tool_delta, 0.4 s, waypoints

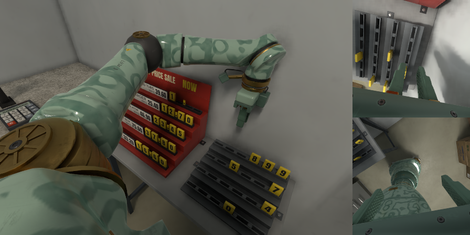R 286 125 -78, 0 100 0, 56 0 -83, 110. L 210 347 422, 0 100 1, 63 -1 78, 22. Base. Head 56 38. Camera 552, 0 62 78, 100 0 0

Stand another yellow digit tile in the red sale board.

R500500500 L404496528500499500500 B500500500 E500500
